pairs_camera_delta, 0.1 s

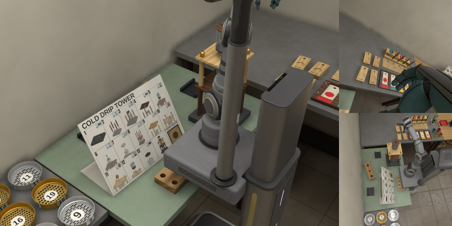R 355 -396 1583, -7 78 62, 93 -17 32, 50, tips 13 8 104, 20 70 105, 5 71 105. Base. Camera 1237, -1 -77 -63

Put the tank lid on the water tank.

done
